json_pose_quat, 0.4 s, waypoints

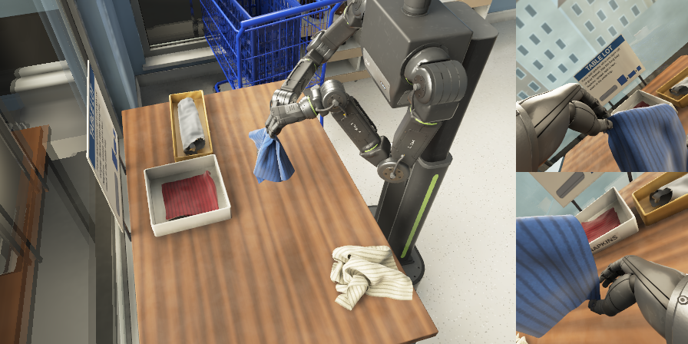R 430 -27 905, -3 93 -37, 85 -17 -50, 31, tips 13 17 104, 17 61 105, 3 61 106, -10 62 102, -23 64 92. L 442 51 1093, 43 -8 -90, -90 4 -44, 0, tips 13 -30 105, 17 -41 105, 4 -40 105, -11 -38 102, -24 -51 91. Base. Camera 633 936 1906, -11 -67 -74, -98 20 -3
{"right": {"position": [0.430, -0.027, 0.905], "rotation": [0.499, -0.718, -0.409, -0.260], "gripper": 0.031, "thumb": [0.013, 0.017, 0.104], "index": [0.017, 0.061, 0.105], "middle": [0.003, 0.061, 0.106], "ring": [-0.010, 0.062, 0.102], "little": [-0.023, 0.064, 0.092]}, "left": {"position": [0.442, 0.051, 1.093], "rotation": [0.133, -0.670, 0.707, -0.183], "gripper": 0.000, "thumb": [0.013, -0.030, 0.105], "index": [0.017, -0.041, 0.105], "middle": [0.004, -0.040, 0.105], "ring": [-0.011, -0.038, 0.102], "little": [-0.024, -0.051, 0.091]}, "base": [0.000, 0.000, 0.000]}

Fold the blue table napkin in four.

{"right": {"position": [0.428, -0.011, 0.898], "rotation": [0.499, -0.717, -0.411, -0.263], "gripper": 0.032, "index": [0.018, 0.061, 0.105], "little": [-0.023, 0.063, 0.092]}, "left": {"thumb": [0.016, -0.054, 0.095], "index": [0.016, -0.026, 0.098], "middle": [0.004, -0.034, 0.102], "little": [-0.023, -0.051, 0.091]}}
